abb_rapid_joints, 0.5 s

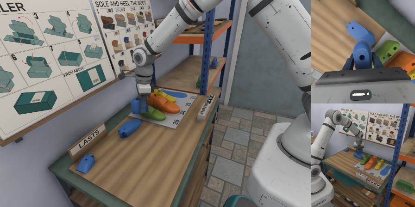R joints -15 35 96 8 43 -45, 626 171 121, 8 12 -99, 81 -58 0, 49. Torso joints 482. Base. Camera 145 565 501, 61 -61 -51, -73 -68 -7
MoveAbsJ [-14.8,35.3,95.8,7.9,42.7,-45.3], vmax, fine, tool0;
g_MoveTo 49.1;
Set_torso [482.0];
Set_base [0.0,0.0,0.0];

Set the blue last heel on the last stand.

MoveAbsJ [-1.6,36.3,92.4,7.2,45.2,-41.5], vmax, fine, tool0;
g_MoveTo 39.2;
Set_base [0.1,0.0,0.0];
